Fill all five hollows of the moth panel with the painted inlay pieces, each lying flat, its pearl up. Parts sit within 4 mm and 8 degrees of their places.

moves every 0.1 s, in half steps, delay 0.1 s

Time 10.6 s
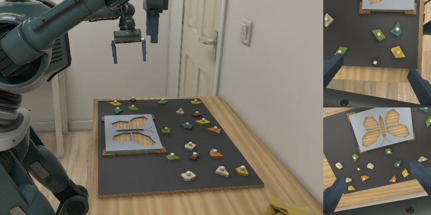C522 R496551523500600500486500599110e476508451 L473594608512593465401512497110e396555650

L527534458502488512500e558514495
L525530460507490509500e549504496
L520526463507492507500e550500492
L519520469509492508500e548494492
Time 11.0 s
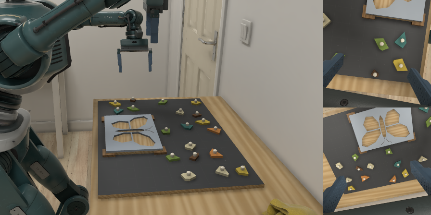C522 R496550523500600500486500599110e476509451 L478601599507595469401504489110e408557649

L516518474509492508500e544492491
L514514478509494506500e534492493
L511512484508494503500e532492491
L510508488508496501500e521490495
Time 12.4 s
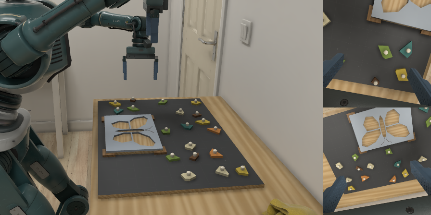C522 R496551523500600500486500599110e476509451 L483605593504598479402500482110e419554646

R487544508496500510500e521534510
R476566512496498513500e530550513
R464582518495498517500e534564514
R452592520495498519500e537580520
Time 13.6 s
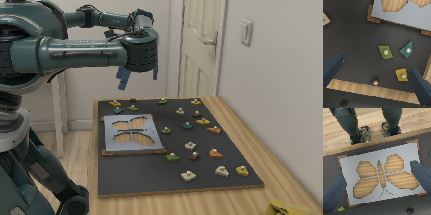C522 R468592531467594494482500598110e489549460 L483605593504598479402500482110e419554646

R498502500e498502498
Le500504500
hold
R502498500500500500460 L498498500500500500460
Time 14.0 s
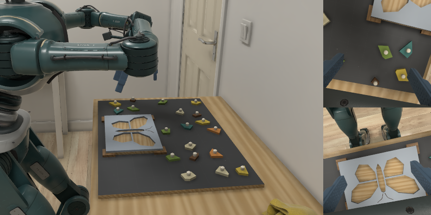C522 R468592531466594494482500598110e489549460 L483605593504598479402500482110e419554646

R509506495498502500460 L490508496500504500460
R524510492498508500460 L481516491500514500460
R554526483500518498460 L457536479500532500460
R584542473501530494460 L434556469500546500460
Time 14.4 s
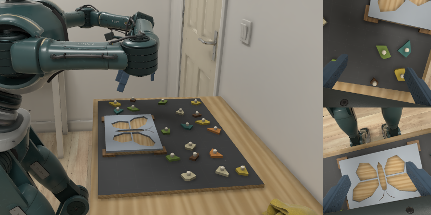C522 R472594530467594495487501599086e489550456 L480608591502598479401500490088e418555647

R605552465501538494460 L423566463498554500460
R614556462499540494463 L425564465498554500462
R618558461499540492500 L447544475500538500500
R620558461497542491500 L472522487500520500500
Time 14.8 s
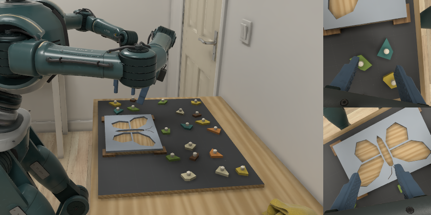C522 R495606522471596504515501599050e488556447 L464621584494598480404500528052e415559647

R622560462497542491500 L489508494
R620560461497542491500
R610556464497538493500 L500500500500500502500
R597548468497534493500
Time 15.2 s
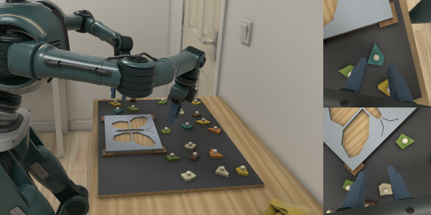C522 R521618513478597510545501589036e488560448 L462623583494598480406500533036e415559647

R566532479499524496500 L502500500500500500500
R536516490499512496500
R514504498
hold
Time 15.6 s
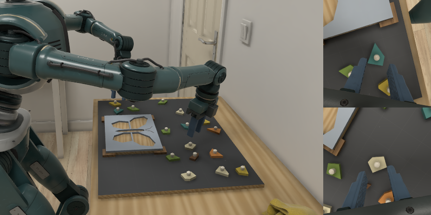C522 R533624509482598511557501582036e488562451 L462623583493598480406500533036e415559647

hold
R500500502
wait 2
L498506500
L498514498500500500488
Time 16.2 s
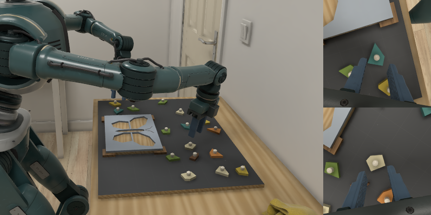C522 R533624509483598511557500582036e488562451 L462624583493598480406500533036e415560647

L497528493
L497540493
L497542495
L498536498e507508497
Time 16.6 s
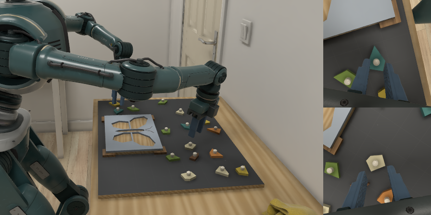C522 R533624509483598511557500582036e488562451 L462631582493598480406500533024e416562646

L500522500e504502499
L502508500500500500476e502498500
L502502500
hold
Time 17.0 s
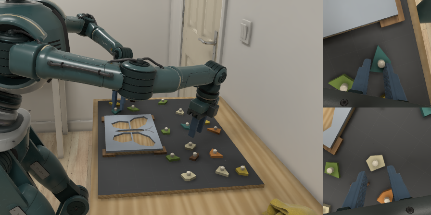C522 R533624509483598511557500582036e488562451 L462634582493598480406500533014e417562646

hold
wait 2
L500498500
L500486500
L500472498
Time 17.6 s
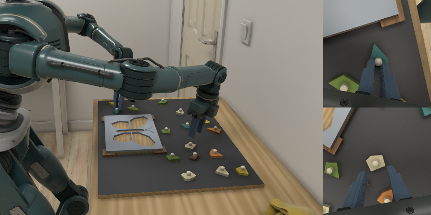C522 R533624509483598511557500582036e488562451 L462634582493598480406500533011e417562646

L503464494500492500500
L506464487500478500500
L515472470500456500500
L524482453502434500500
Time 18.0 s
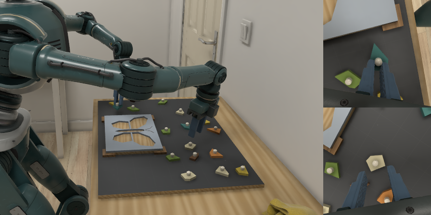C522 R533624509483598511557500582036e488562451 L463626579496598480402500522011e418561646

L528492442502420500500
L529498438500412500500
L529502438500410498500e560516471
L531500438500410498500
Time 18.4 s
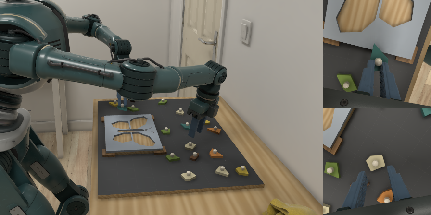C522 R533624509483598511557501582036e488562451 L469625567508598481407500462011e429564641

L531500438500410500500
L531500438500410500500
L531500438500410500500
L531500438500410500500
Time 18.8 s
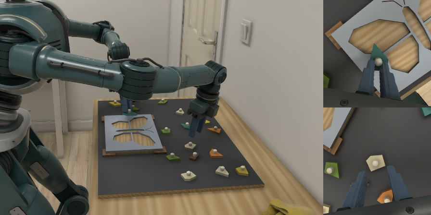C522 R533624509483598511557501582036e488562451 L476625554518598490450500413011e445571628

L528502442500416498500e564524419
L525504449500426498500e551520425
L516504466500450500500e531516448
L507502481500472500500e517506472
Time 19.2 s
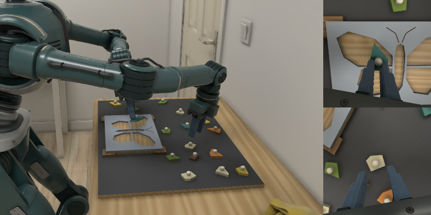C522 R533624509483598511557500582036e488562451 L482625542521598502506500400011e456575613

Le506502489
L502500498
hold
hold
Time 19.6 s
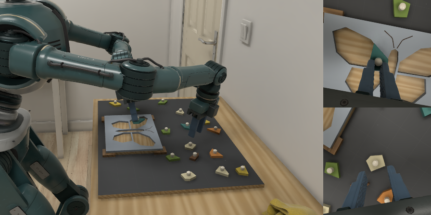C522 R533624509483598511557500582036e488562451 L482626540521598503514500401011e457576612

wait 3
L500500500500498500500
hold
L498500502500502500500
R498504502 L495506505500508500500
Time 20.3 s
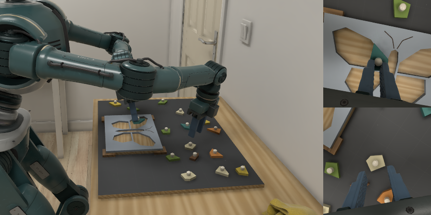C522 R533624509483598511557500582036e488562451 L482626540521598503515500401011e457576612

R496508501500500500488 L491510507500516500500
R491518503 L491514505500514500500
R487526504 L495518503500508500500
R489530502 L498518500
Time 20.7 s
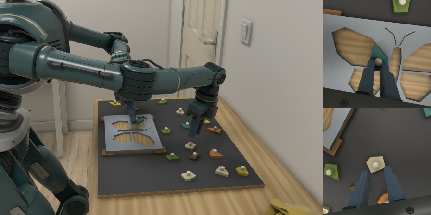C522 R532627509483598512557500582024e488564451 L481628541521598501506500400011e455577614

R496530501 L500516498
R498530502 L499512496
R498526500 L499510496
R500514500 L499506496
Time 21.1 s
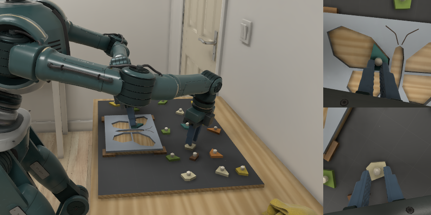C522 R531634510483598511557501582024e487567451 L481631541521598502505500400011e455578613

R500506500502502500476 L498502498500502502510
L498500498500502502507
R500500500500500500500 L500500500500500500500
hold
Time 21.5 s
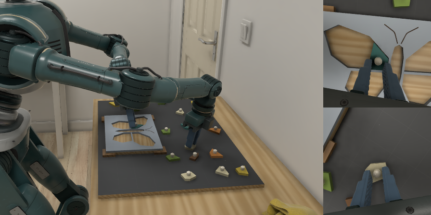C522 R531635510483598512558500582012e487568451 L480632540520598501504500400021e455578613

hold
hold
R500498500
R500486500 L500490500
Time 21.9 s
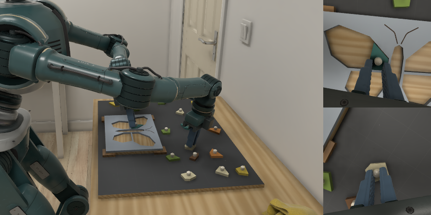C522 R531635510483598512558500582011e487567451 L480632541521598501505500400018e455578613

R500470500 L502480500
R496458499500508500500 L511472506500502500500
R490456498500522500500 L526472516500506500518
R480466497500548502500 L557476538500516500500
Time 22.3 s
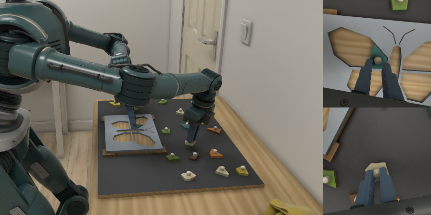C522 R530628510484598513561500579011e488564448 L482627541521598501503500400018e456575615

R468478497500572502500 L589482560500524500500
R460490497500588502500e486488437 L609488573500528500500
R458496499500598502500 L617490576500532500500
R456500499500602502500 L611492573500530500500
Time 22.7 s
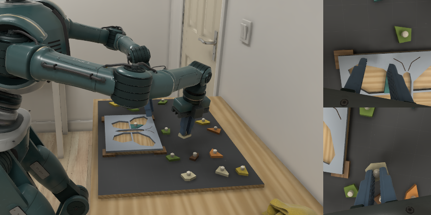C522 R523624509493598519594500534011e485561435 L502623555520598497485500401036e453569621

R456500499500602500500 L600494567500528500500
R456500499500602502500 L569496546500520498500
R456498499502600502500 L538496525500512498500
R456500497502600502500 L515498509
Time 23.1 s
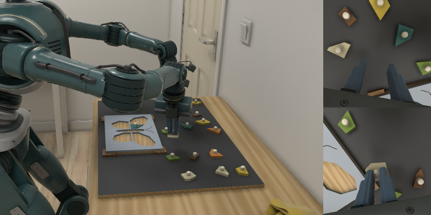C522 R514624509508598519592500460011e482561428 L520622567519598494468500405036e454567621

R456500497500602502500
R458502499500602502500
R458502499500602502500e510504526
R460506499500596502500
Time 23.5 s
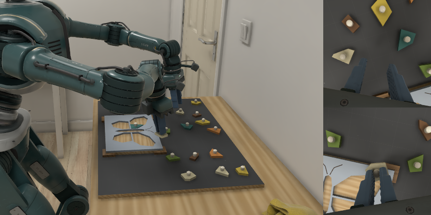C522 R504624508519598509540501408011e483562430 L521622568520598493467500406036e454567620

R466510498500586502500
R476510500500560502500
R488506500500532500500
R494504499500514500500
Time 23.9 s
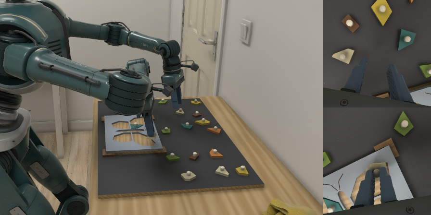C522 R498626508521598498487500401011e484565435 L521622568520598494467500406036e454567620

R498502500
hold
hold
R498506500
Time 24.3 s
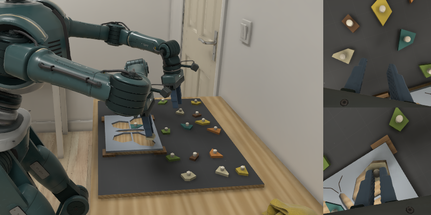C522 R497626508521598497484500401011e484565435 L521622568520598494467500406036e454567620

R498512500
R498518500500502500500
R498520500
R498520500
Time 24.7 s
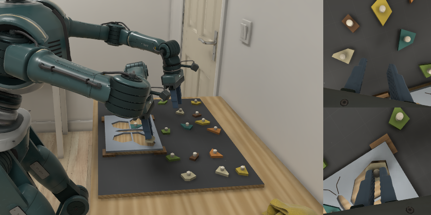C522 R497630508521598497483500401011e484567435 L521622568520598494467500406036e454567620

R500516500
R502512500
R504510499
hold
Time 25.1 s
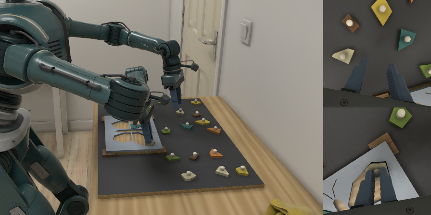C522 R497633508521598497483500401011e484569435 L521622568520598494467500406036e454567620

R500502498500500500510
R500502498500500500507
hold
hold
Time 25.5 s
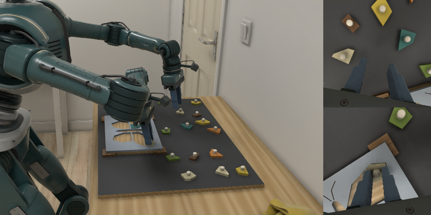C522 R497633508521598497483500401018e484569435 L521622568520598494467500406036e454567620

R500498500
R500486500
R502472500 L500502498
R514466498 L504502487
R534466493500498500518 L511502471
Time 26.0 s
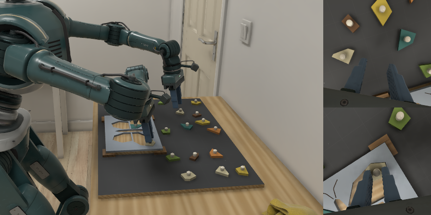C522 R498629508521598497483500401018e484566435 L521622567520598494467500406036e455567620

R573474486500496500500 L524504443
R611484480500496500500 L533506422
R634494476500494500500 L528506432
R640500477500494500500e509488520 L517504458
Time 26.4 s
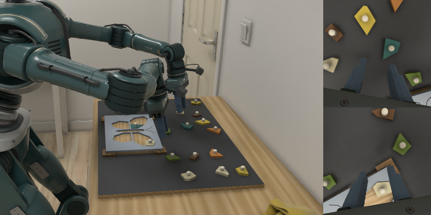C522 R516624504521598497486500401036e484563434 L527623554519598493467500406036e462568608

R633502480500494498500 L507502483
R619502481500494498500 L501500494
R582504485
R544504491500498498500
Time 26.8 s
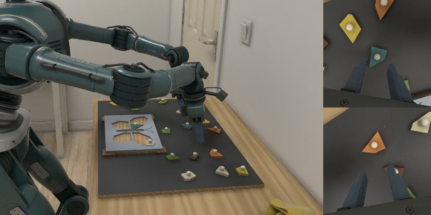C522 R543624499520598498490500401036e487562441 L528623551519598494467500406036e463568606

R516502499
R504500501
hold
hold
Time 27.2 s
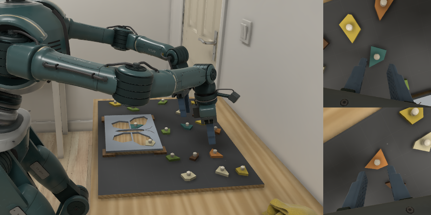C522 R546625499521598499490501400036e487562442 L528623551519598493467500406036e463568606

L504506501
L506514499500500500488
L506526499
L509538497
L506540499
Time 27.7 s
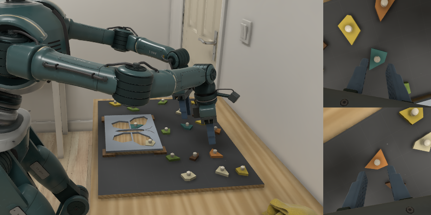C522 R546625499521598499490501400036e487562442 L529627551519598493467500406024e463571604

L502534498
L498520500
L500508500500500498476
hold
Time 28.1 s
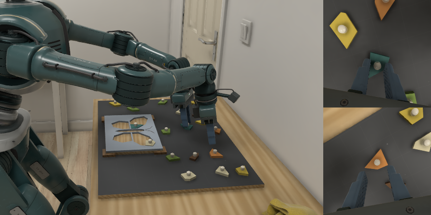C522 R546625499521598499490501400036e487562442 L530633550519598493467500406019e463573603

hold
hold
L500498500
R497498493 L500486500
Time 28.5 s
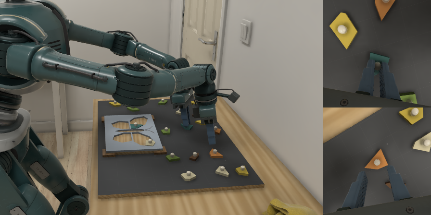C522 R546625499521598499490501400036e487562442 L530634550520598494467501406010e463573603

R491496482 L498472500500502500500
R482492464 L494466497500510500500
R478490452 L487466494500522502500
R481492458 L472474483500546502500
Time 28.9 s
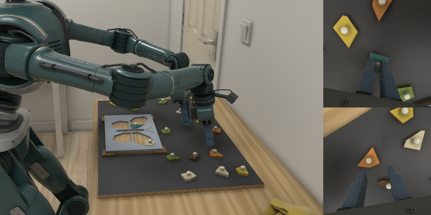C522 R543623492521598499490501400036e485562434 L528627550519598492459500409010e463570605

R488496474 L458482475500570500500
R494498489 L448492471500586502500
L444498468498594502500
L442502468498596502500
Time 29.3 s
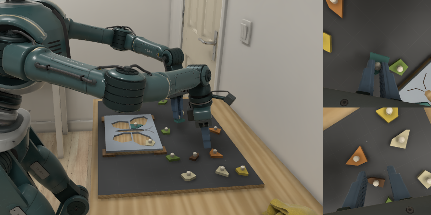C522 R541623488521598499490501400036e483561430 L518624543511598482415500448010e461569608

L442502468500596502500
L442500468500596502500
L445498466500596500500
L445500466498596500500
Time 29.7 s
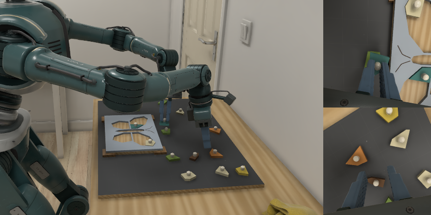C522 R541623488521598499490501400036e483561430 L505625536497598480402500518010e462569607

L443500466498596502500
L442500468500596502500
L444500468500594500500
L448502469500588500500
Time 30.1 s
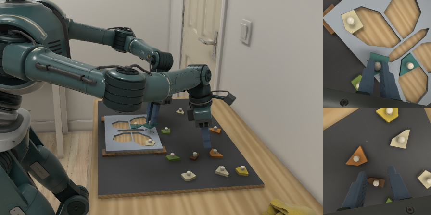C522 R541623488521598499490501400036e483561430 L493625529484598487438500578010e465569601

L454504472500578500500
L469504481500552500500
L485502491500528500500
L494500497
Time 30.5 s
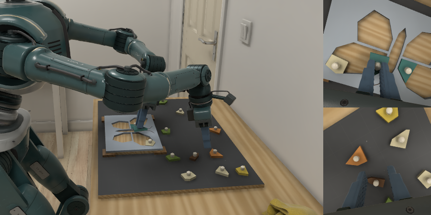C522 R541623488521598499490501400036e483561430 L486626525480598495475500597010e467569596

L498500500500502502500
L500500500
L500500500500500500500
L500502498
